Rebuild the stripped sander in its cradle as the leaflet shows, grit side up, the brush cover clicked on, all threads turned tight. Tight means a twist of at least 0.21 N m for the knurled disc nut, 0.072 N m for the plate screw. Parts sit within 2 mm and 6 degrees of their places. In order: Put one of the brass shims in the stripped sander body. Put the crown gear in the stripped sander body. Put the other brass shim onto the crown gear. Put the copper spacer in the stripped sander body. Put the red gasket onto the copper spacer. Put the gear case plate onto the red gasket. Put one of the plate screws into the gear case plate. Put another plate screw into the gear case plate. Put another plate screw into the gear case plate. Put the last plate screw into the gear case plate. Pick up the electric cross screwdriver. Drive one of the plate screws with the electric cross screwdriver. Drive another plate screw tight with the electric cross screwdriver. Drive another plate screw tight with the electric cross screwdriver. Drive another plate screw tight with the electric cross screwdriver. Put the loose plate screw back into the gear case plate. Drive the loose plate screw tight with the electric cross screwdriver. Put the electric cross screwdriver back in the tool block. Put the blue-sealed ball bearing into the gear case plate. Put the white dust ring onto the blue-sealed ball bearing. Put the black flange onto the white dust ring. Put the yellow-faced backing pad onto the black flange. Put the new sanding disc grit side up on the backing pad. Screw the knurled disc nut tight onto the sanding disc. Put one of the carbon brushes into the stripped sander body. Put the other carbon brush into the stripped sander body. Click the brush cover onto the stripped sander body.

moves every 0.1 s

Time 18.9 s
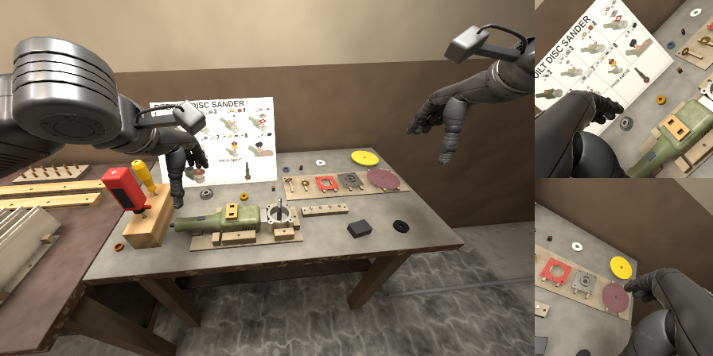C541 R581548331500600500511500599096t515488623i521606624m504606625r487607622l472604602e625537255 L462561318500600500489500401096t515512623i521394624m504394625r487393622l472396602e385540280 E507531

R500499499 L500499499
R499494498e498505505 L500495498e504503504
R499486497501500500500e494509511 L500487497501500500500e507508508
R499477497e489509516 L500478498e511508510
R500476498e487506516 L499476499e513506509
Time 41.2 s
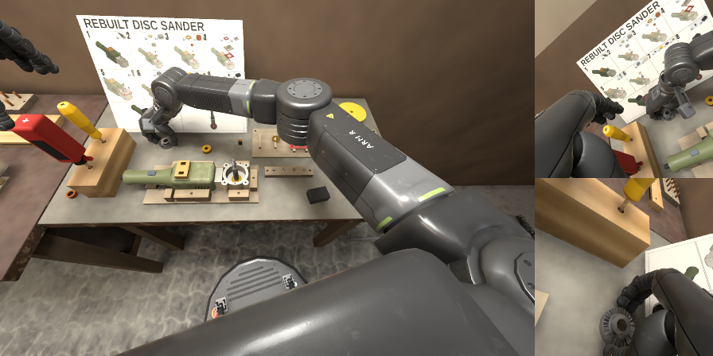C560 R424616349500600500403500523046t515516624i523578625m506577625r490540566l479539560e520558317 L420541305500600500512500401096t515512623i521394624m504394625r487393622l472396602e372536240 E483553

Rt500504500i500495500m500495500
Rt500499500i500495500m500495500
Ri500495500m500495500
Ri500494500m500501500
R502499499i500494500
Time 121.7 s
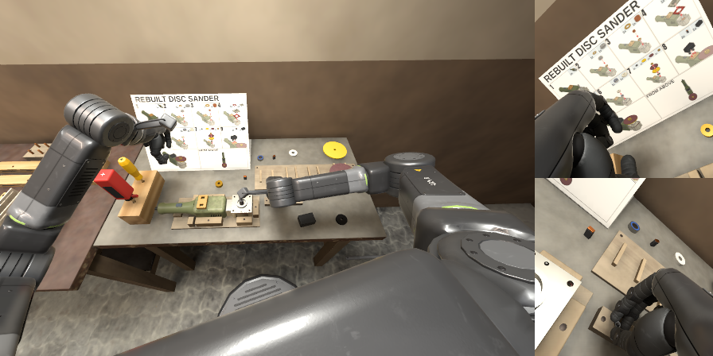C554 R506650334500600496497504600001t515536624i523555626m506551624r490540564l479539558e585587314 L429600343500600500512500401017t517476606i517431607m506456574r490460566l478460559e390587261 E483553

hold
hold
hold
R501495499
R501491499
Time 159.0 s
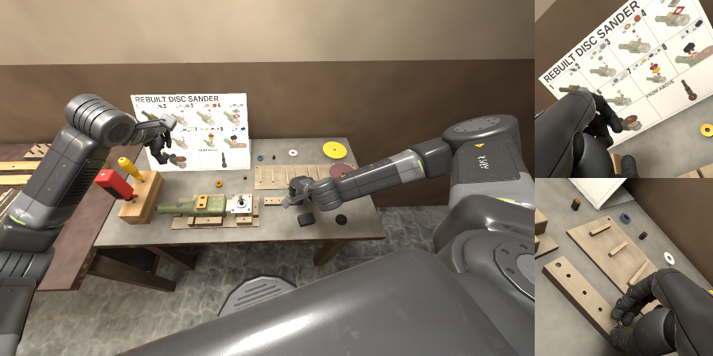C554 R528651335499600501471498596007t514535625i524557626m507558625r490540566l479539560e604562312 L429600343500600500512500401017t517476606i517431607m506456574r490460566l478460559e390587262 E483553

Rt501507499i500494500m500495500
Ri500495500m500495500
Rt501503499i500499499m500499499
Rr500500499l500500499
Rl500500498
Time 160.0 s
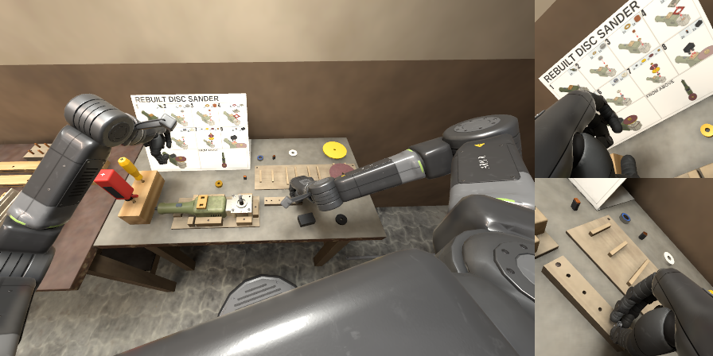C554 R528651335499600501471498596002t515537625i524554625m507555625r490541564l479539558e604562312 L429600343500600500512500401017t517476606i517431607m506456574r490460566l478460559e390587262 E483553

hold
R500499499t500503499i499498500
hold
hold
hold
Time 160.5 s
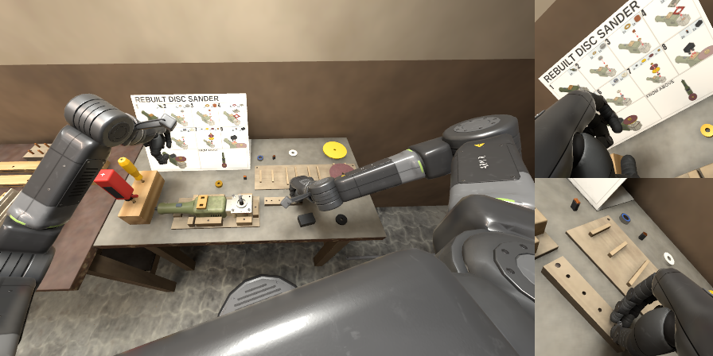C554 R528651335499600502471498596001t515538624i524554626m507555625r490541564l479539558e604562312 L429600343500600500512500401017t517476606i517431607m506456574r490460566l478460559e390587261 E483553

R500495499
R500491499
R500486499e501491500
R500484499
R500488499
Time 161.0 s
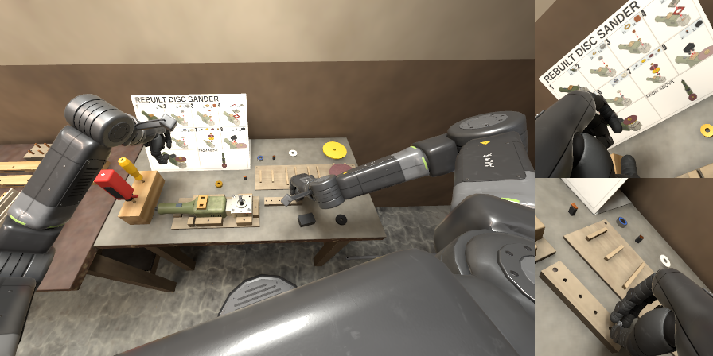C554 R528647335499600502471498596001t515538624i524554626m507555625r490541564l479539558e604560312 L429600343500600500512500401017t517476606i517431607m506456574r490460566l478460559e390587261 E483553

R499494499
R499498499
hold
hold
R492489498500499500500
R481480498500498500500
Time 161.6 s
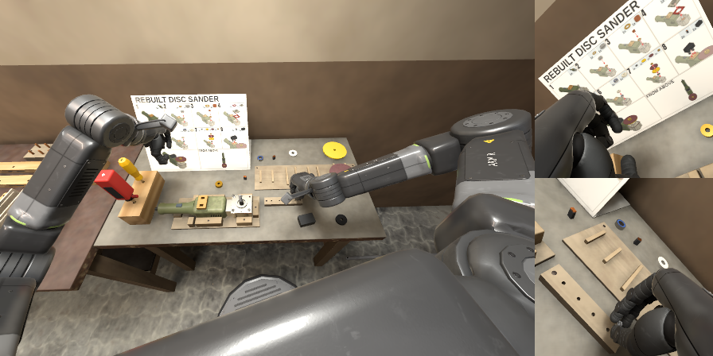C554 R527645335499600501471498596001t515538624i524554626m507555625r490541564l479539558e604559312 L429600343500600500512500401017t517476606i517431607m506456574r490460566l478460559e390587261 E483553

R464477496500496500500
R452483495500495500500e461497527
R443487494500494500500
R441487495501492500500
R441487494500490500500e449499522
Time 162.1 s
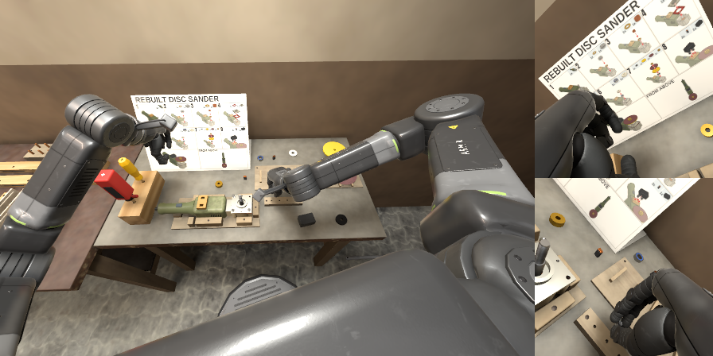C554 R506637333499600501463498593001t515538624i524554626m507555625r490541564l479539558e587558323 L429600343500600500512500401017t517476606i517431607m506456574r490460566l478460559e390587261 E483553

R444488494500488500500e452496518
R454493495500488500500e461496513
R467500496501489500500e472501507
R483502497e486500504
R494501498500497501500e495500501
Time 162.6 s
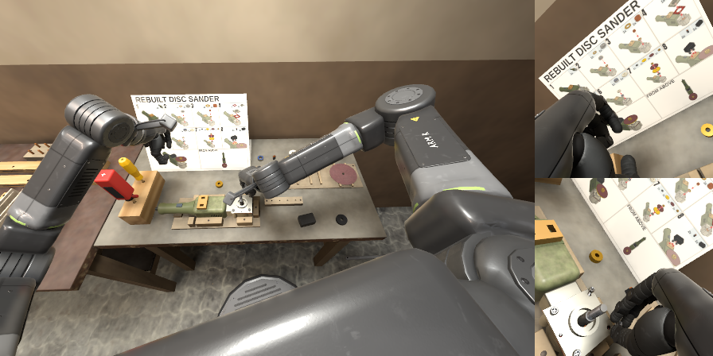C554 R487635331500600502448498586001t515538624i524554626m507555625r490541564l479539558e571557329 L429600343500600500512500401017t517476606i517431607m506456574r490460566l478460559e390587261 E483553

R500500499e501501500
hold
hold
R501502500
R502504501
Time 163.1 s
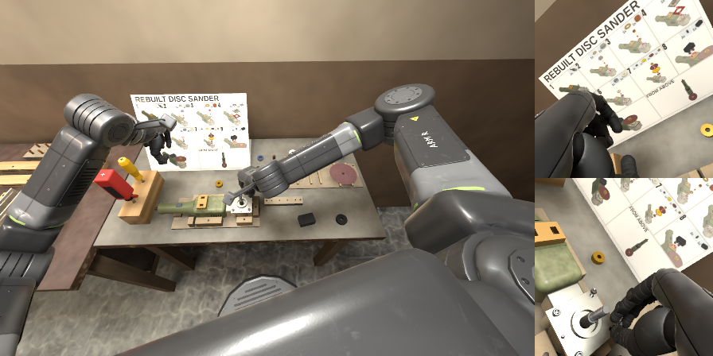C554 R486635331499600501447498585001t515538624i524554626m507555625r490541564l479539558e571557329 L429600343500600500512500401017t517476606i517431607m506456574r490460566l478460559e390586261 E483553

R502504501
hold
hold
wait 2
R500500499
R500502499
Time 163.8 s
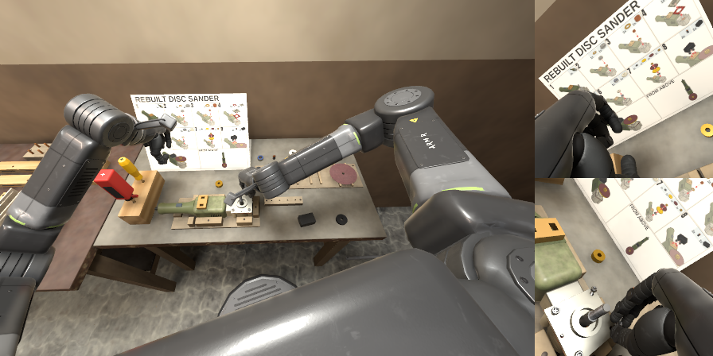C554 R486636332499600501447498585001t515538624i524554626m507555625r490541564l479539558e571558329 L429600343500600500512500401017t517476606i517431607m506456574r490460566l478460559e390587261 E483553

R500503499
hold
R500500499
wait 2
R501501499
R501503499
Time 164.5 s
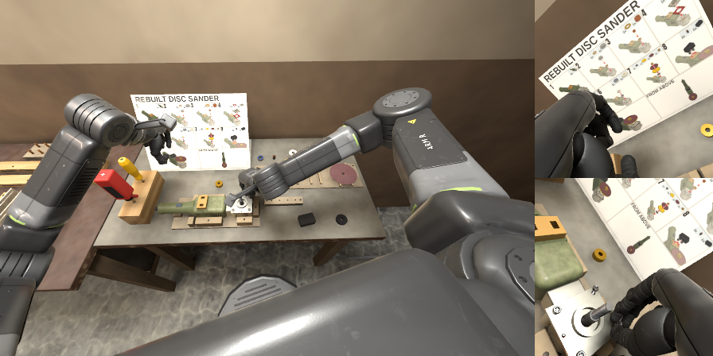C554 R486637332499600501447498585001t515538624i524554626m507555625r490541564l479539558e571559329 L429600343500600500512500401017t517476606i517431607m506456574r490460566l478460559e390587261 E483553

R501503499
hold
hold
hold
Rt500501500i500499500m500499500
Rt500501500i500499500m500499500
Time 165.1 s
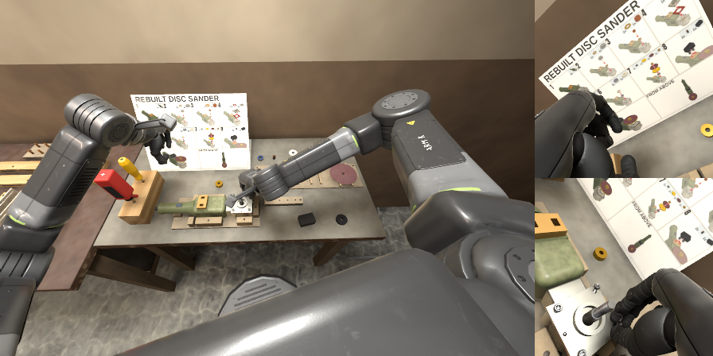C554 R486638332499600501447498585002t515538625i524554626m507555625r490541564l479539558e571560328 L429600343500600500512500401017t517476606i517431607m506456574r490460566l478460559e390587261 E483553

Rt500499500i500501500m500501500
Rt500498500i500502500m500502500
Rt500498500i500503500m500503500
Rt500497500i500503500m500503500
Rt500497500i500506500m500504500r500500501l500500501
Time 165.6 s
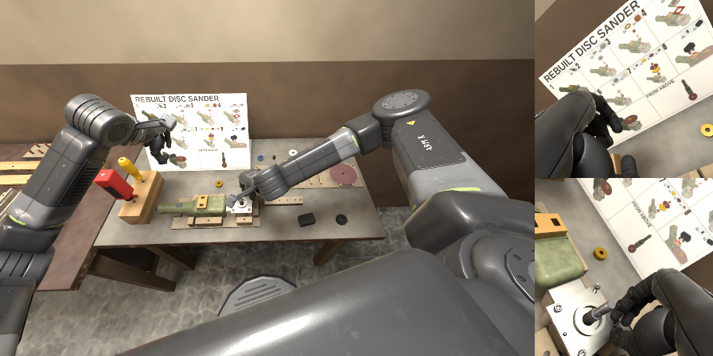C554 R486638332499600501447498585007t515535625i524557626m507558625r490541564l479539558e571560328 L429600343500600500512500401017t517476606i517431607m506456574r490460566l478460559e390587261 E483553

Ri500504500
Rr500500502l500500501
Rl500500501
R500497500
R500493500
R500490499
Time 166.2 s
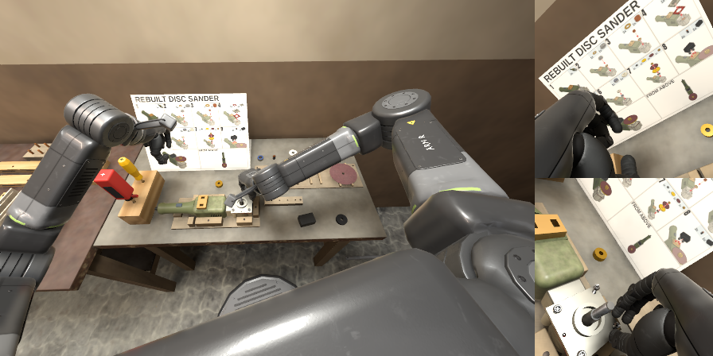C554 R486638332499600501447498585013t515533625i524561626m507561625r491541566l479539559e571559329 L429600343500600500512500401017t517476606i517431607m506456574r490460566l478460559e390587261 E483553

R501490499
R501492499
hold
hold
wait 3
Lt500500501i500499502
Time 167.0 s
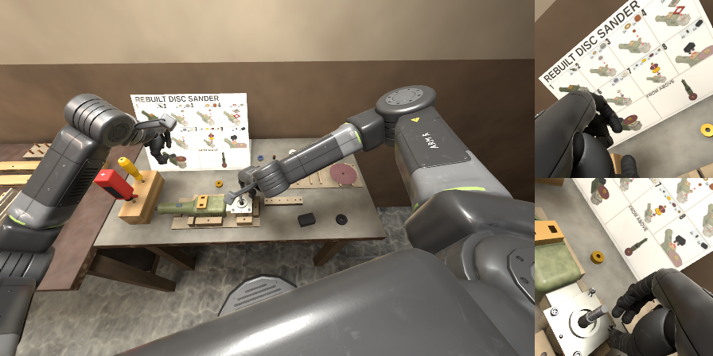C554 R486635332499600501447498585013t515533625i524561626m507561625r491541566l479539559e571558329 L429600343500600500512500401017t517476606i517431608m506456574r490460566l478460559e390587261 E483553

Lt500505508i499492511m499500511r500501505l501501501
Lt502518516i501478517m498491531r499498527l502504513
Lt499529515i503471513m498463546r496471551l499491538
Lt500528508i504478505m498441536r498444548l493458546
Lt498519501i503490500m500449517r499445526l491438528
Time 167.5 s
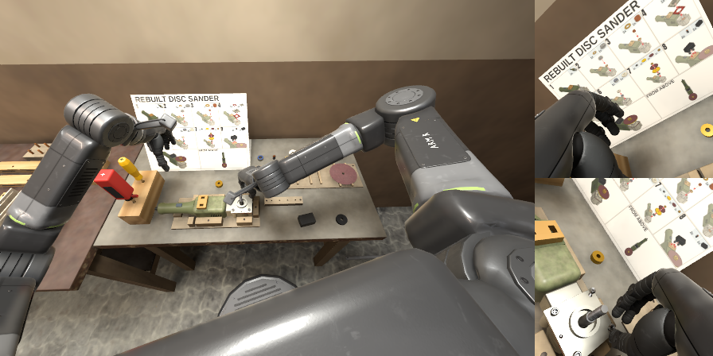C554 R486635332499600501447498585013t515533625i524561626m507561625r491541566l479539559e571558329 L429600343500600500512500401088t517507624i520398625m504410625r487421623l475437607e390587261 E483553

Lt498508499i502494499m500476502r501466504l495451505
Lt498503499m500491499r500481498l499475494
Ll501491496
Lm500497500
hold
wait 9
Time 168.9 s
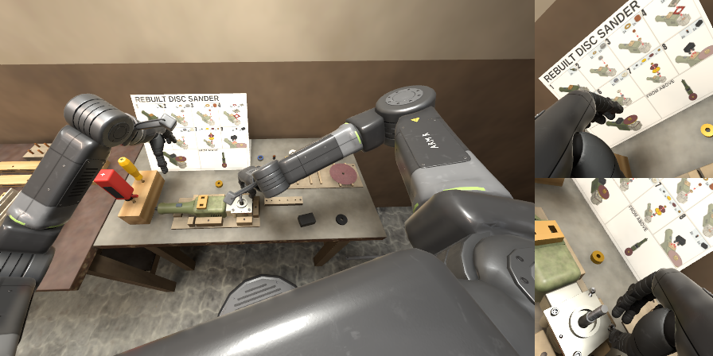C554 R486635332499600501447498585013t515533625i524561626m507561625r491541566l479539559e571558329 L429600343500600500512500401096t515512623i521394624m504393625r487393622l472398603e390587261 E483553

R508492499500498500500 L496489497500505500500t500490501i500505501m500506500r500505500l500501501
R518485499500496500500e522483496 L491482495500511500500t500484501i500511501m500511500r500511500l500505503
R534485499500492499500 L482481491501521500500t500484501i500512501m500513500r500511500l500506503
R546492499500489499500 L477490488500528500500t500493500i500512500m500513500r500511500l500508504
R553498498499487499500 L473494486500531500500t500495500i500502500m500501500l500506503
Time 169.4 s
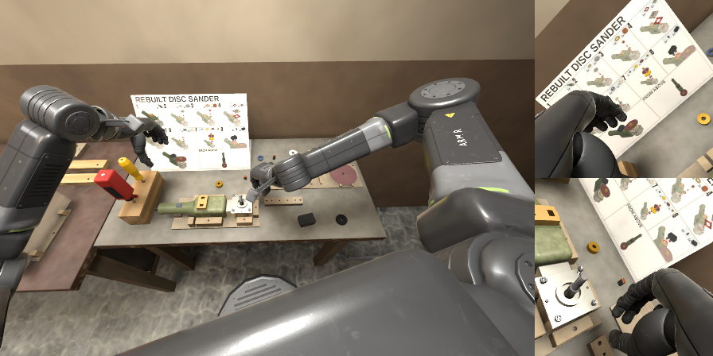C554 R497631332500600501440499580013t515533625i524561626m507561625r491541566l479539559e584552325 L423595340500600500489500401073t515496624i521408625m504408625r487406622l472404607e385583257 E483553

R555498499499486500500e561487467 L472495486500532500500t500483499i500507500m500503500r500507500l500506502
R554498499499486500500e558490462 L472496486500533500500t500498500i500503500m500504500r500502500l501500500
R552497499500487500500e556498456 L472496487500533500500t500493500i500505500m500505500r500502500l500501500
R545499498499489500500e549503457 L472496487500533500500t500507500i500501500
R536497499500491500500e535502464 L473494487500532500500
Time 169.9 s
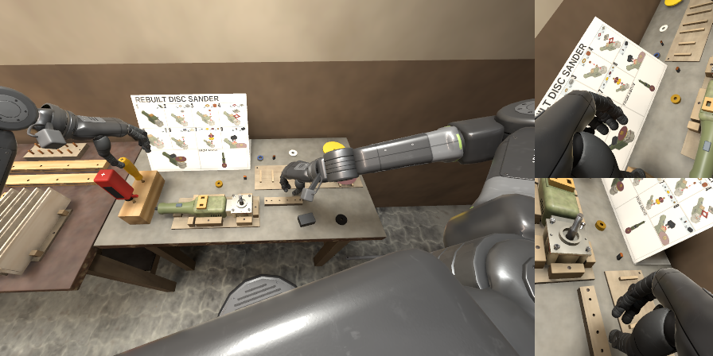C554 R521630331500600500424499565013t515533625i524561626m507561625r491541566l479539559e612549307 L410593334500600500440500420059t515487624i521414625m504413625r488412622l473410609e378579250 E483553

R521499500500494500500e520499479 L472495487500532500500i500499500
Re506501492 L472496487500533500500
L471495487500533500500
L471495487500533500500
L473496487500533500500e501481514
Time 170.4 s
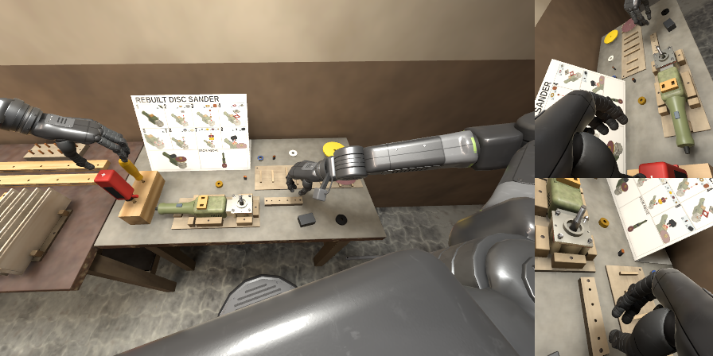C554 R527631331499600500421499561013t515533625i524561626m507561625r491541566l479539559e617550301 L395591328501600500406501467065t515493624i521413626m504413625r488412622l473410609e378574253 E483553

R501499499 L475497487500532500500e499476512
L480504490500525501500e497477506
L485511493500516501500e498486502
L493512496500508501500e499495500
hold
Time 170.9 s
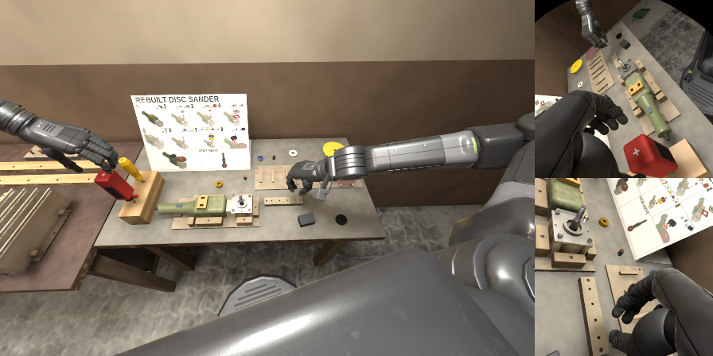C554 R527631331500600500421499561013t515533625i524561626m507561625r491541566l479539559e617550301 L388594324500600500400500498065t515493624i521413626m504413625r488412622l473410609e377566256 E483553

R500499499
L500498499
hold
L500507499
L501523499500499500500
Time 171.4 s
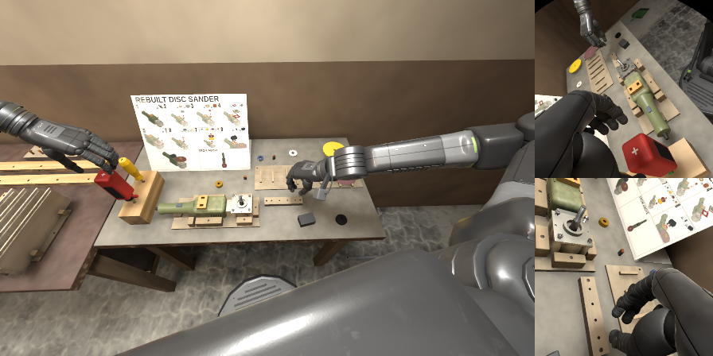C554 R527630331499600500421499561013t515533625i524561626m507561625r491541566l479539559e616550301 L388596324500600500400500498065t515493624i521413626m504413625r488412622l473410609e377566256 E483553

L501538498500498500500
L501544498501498500500
L500542498501498500500
L500540499
L500530499
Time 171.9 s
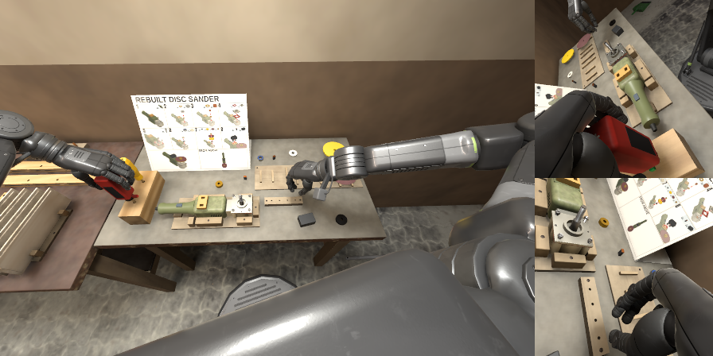C554 R527630331500600500421499561013t515533625i524561626m507561625r491541566l479539559e617550301 L388614324500600500400500495065t515493624i521413626m504413625r488412622l473410609e378575253 E483553

L501516499
hold
hold
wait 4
L501498499
hold
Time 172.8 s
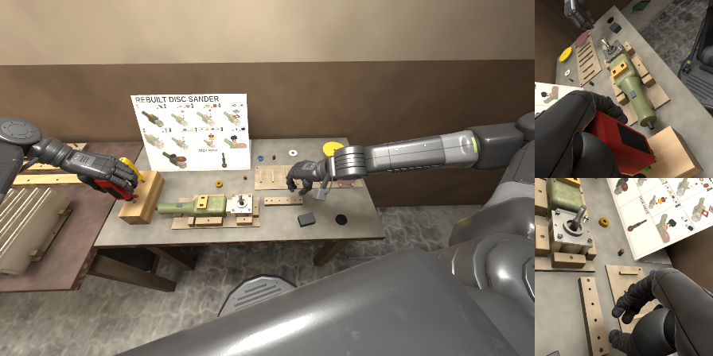C554 R527630331500600500421499561013t515533625i524561626m507561625r491541566l479539559e617550301 L388618324500600500400500495065t515493624i521413626m504413625r488412622l473410609e379576252 E483553

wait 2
Lt500496500i500502500m500503500r500502500l500504500
Lt500493500i500505500m500505500r500504500l500507500
Lm500505500r500504500l500506500
Lt500495500i500505500m500505500r500505500l500506500
Lt500496500i500505500m500505500r500505500l500506500
